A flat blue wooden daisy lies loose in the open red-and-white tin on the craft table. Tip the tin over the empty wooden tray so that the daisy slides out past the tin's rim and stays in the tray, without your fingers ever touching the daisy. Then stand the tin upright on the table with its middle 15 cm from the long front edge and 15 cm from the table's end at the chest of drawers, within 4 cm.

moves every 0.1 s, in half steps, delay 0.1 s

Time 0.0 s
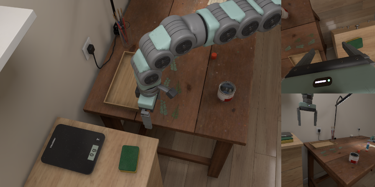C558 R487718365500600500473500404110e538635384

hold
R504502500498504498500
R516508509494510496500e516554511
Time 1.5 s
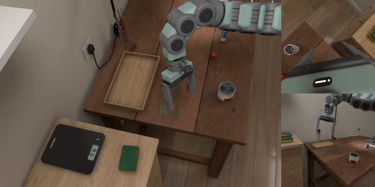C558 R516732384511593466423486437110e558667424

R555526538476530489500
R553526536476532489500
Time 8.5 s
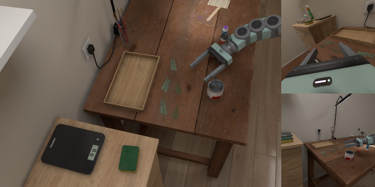C558 R539759434420528447445500583093e650725461

R605504520498470500500e537484535
R602516509498470500500
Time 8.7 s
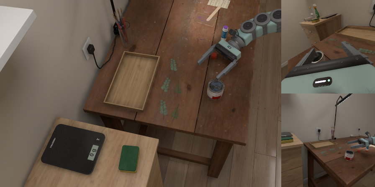C558 R548758436425528441438500579106e656722465

R566532496500474502500
R529544483500478500500
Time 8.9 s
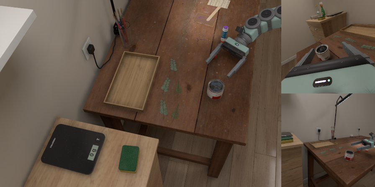C558 R561760437432528432429500571110e660721467

R507532480498486500500
hold
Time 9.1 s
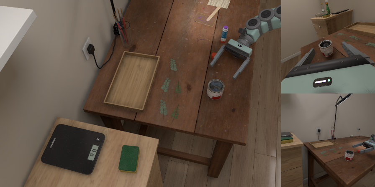C558 R565763437436528428425500567110e658723468

hold
hold
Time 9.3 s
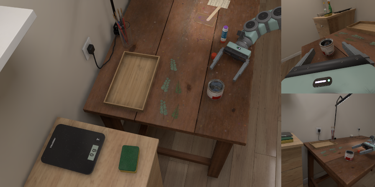C558 R565766435439527426423500564110e656724468

hold
R487512482
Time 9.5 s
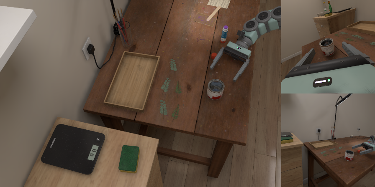C558 R565766435439527426423500563110e656724468

R471524461502498500500
R458532445
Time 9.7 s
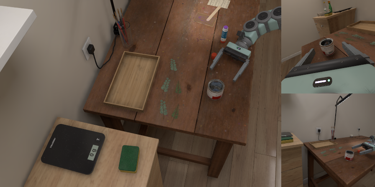C558 R564767434439527425423500563110e655725468

R454534440
R458534443
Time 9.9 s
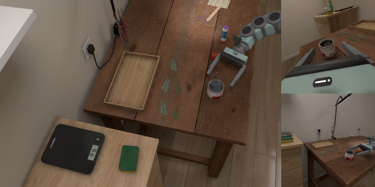C558 R561769429440527425422500562110e651727465

R466528451502502498460
R475522465502500498460
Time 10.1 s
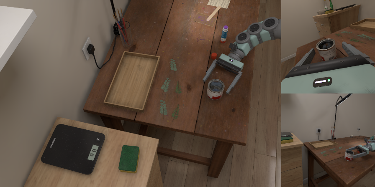C558 R556773423440527425422500562110e647730461

R485516477502500498460
R492508490
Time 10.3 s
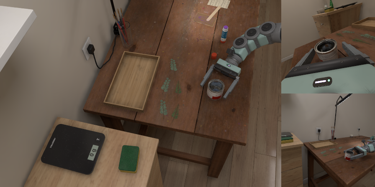C558 R553776418440527425422500562110e644731459

R500504496500502500460
R500502500500502500460
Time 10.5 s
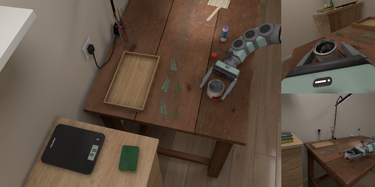C558 R551777416440528425422500562099e643732458

R500500500500500500468
hold
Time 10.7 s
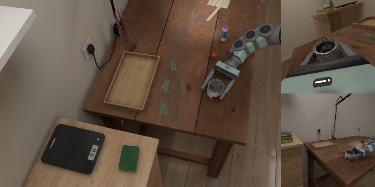C558 R551777416440528425422500563081e643732457

hold
hold
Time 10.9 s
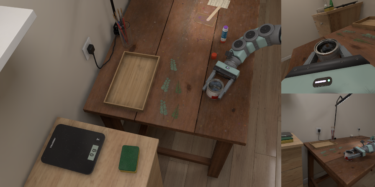C558 R551777416440528425422500562071e643732458

hold
hold
R490478504500502500500
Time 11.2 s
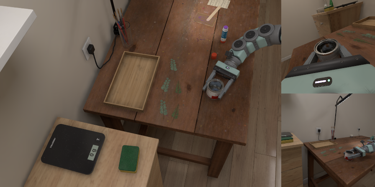C558 R551777416440528425422500562070e643732458

R476454507500506500500e504482514
R449436516500516500500e504480508
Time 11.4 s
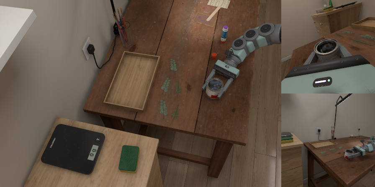C558 R551776416440528426422500563070e644731458

R425432526500528502500e502484496
R407444531498536502500e488492488
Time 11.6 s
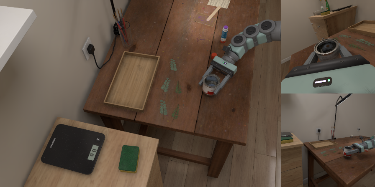C558 R546770418437529428425500566070e644729459

R397464537498540502500e471498483
R389482540498540502500e457504479
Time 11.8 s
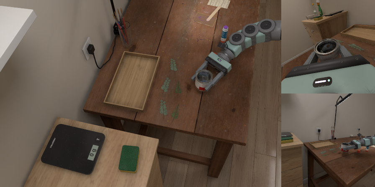C558 R534763422427529439436500577070e642727459

R387494542500540502500e447506476
R387500542502540500500e441506476
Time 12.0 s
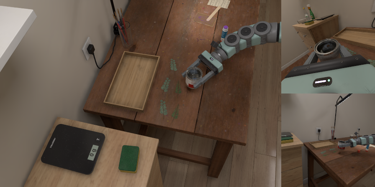C558 R522761426419527448446501584070e637728457

R391502540500540498500e439502474
R399502539494538498500e435502474
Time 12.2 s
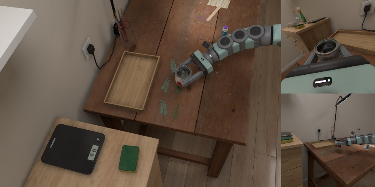C558 R511761430413527459458501591070e630729455

R405500537488534498500
R415504531480530495500
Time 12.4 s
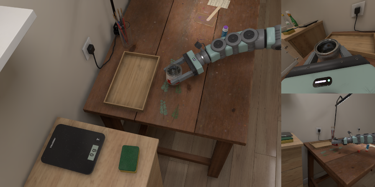C558 R502761433409527467466503594070e623729452

R423504529474526493500
R423502525470522493500
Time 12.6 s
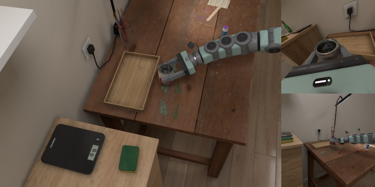C558 R491761437406525476478513597070e616729449

R425506528468522493500
R423504527468522493500
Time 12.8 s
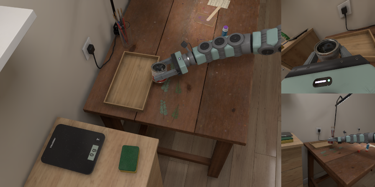C558 R483761440405524480486524596070e608729447

R425506528468522491500
R425506528470522491500
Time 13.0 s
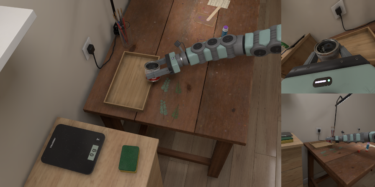C558 R477761442404523483492533594070e600727445

R425506526470522493500
R431508524470520493500
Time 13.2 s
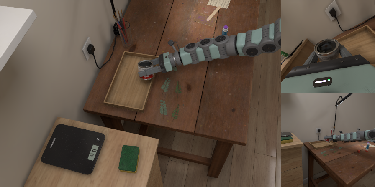C558 R467761445403524489501546589070e592725443

R437504520474516493500
R450506512480510493500
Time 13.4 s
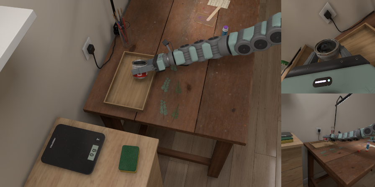C558 R461761448403524494508555583070e584721443

R460504509486508494500
R476502505492504496500
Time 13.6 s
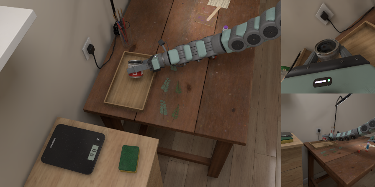C558 R456762449403525496512561579070e577717444

hold
hold
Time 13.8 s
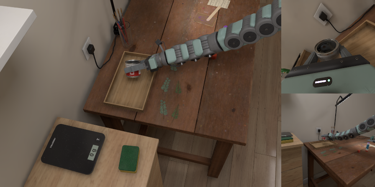C558 R454762450404526496514562577070e573714445

hold
hold
hold
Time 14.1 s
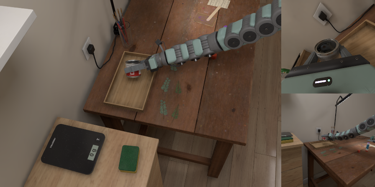C558 R454762450404526496514562577070e572714446

R498500500476508499500
R498500500448514498500
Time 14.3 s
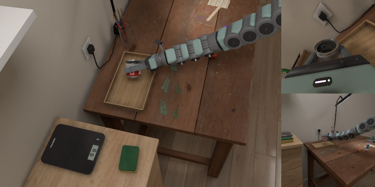C558 R454762450404526497515563576070e572714446

R500500500424520497500
R502502502410524495500
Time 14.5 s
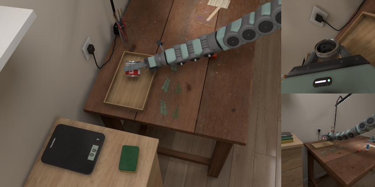C558 R454761450403526497519579558070e572713446

R500502500404526495500e485476522
R498502500402524495500e490486514
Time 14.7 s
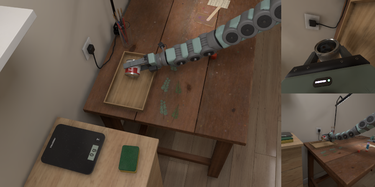C558 R454761450403526498524593526070e571711448

R500502500402524495500e496496506
R500498502404526497500e498496504
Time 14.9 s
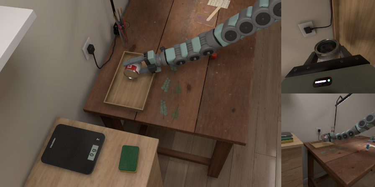C558 R454762450404527496527596489070e570709449

R500500500414524497500e496494504
R500500498426520498500
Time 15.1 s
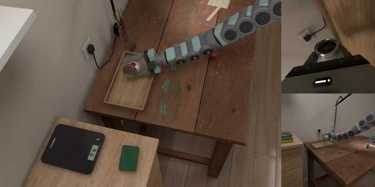C558 R454762450404526497526589463070e569709450

R498500500444516496500
R500502500460510497500e492488510
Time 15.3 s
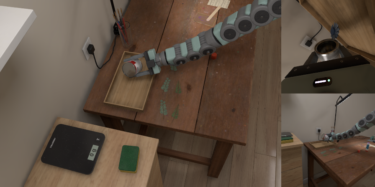C558 R454762450403526497521572434070e569708450

R500502500478504497500
R502502502
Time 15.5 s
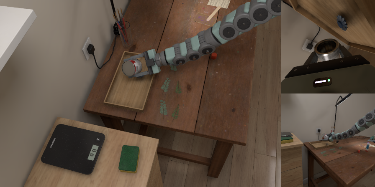C558 R454762450404526496520563425070e567707451

R500500500500500500500
hold
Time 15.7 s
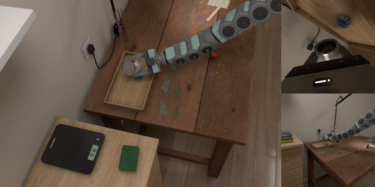C558 R454762450404527496520562424070e567706452

hold
hold
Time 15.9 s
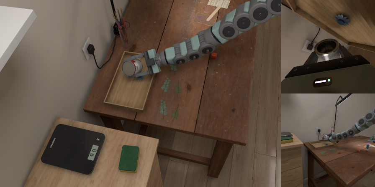C558 R454762450404527496520562424070e567706452

hold
R500500500526494501500
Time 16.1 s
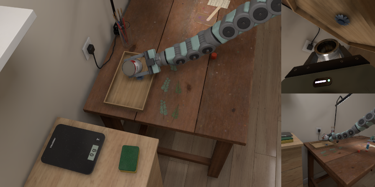C558 R454762450404527496520562424070e567706452

R500500500554486502500
R500500500580478505500
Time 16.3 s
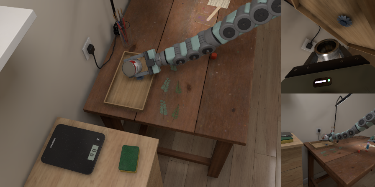C558 R454762450404527496522571433070e568707451

R500498502596474505500
R500496500604472505500
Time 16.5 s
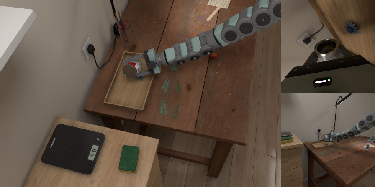C558 R454762450404527496526588460070e570710449

R502500500606472506500
R502496500606472508500
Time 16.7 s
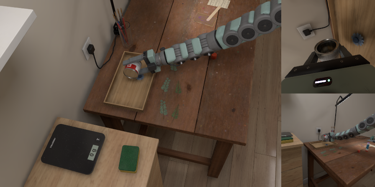C558 R454762450404527496527596499070e571712447

R502494496600472507500
R518494491568478506500
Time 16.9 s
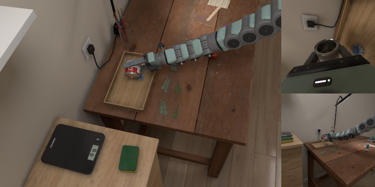C558 R454762450404527496523590538070e572714446

R537494481534482507500
R563498468520478511500
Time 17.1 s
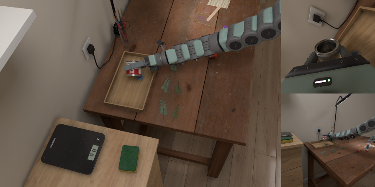C558 R456762449404527494518580558070e574715445

R577494457520474515500
R584494455522470515500
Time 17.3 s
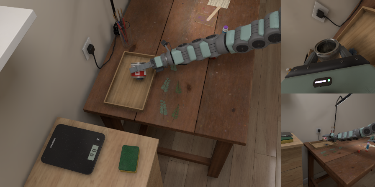C558 R460761446404525490513577563070e581720445

R586496453522470515500
R584498455520470515500
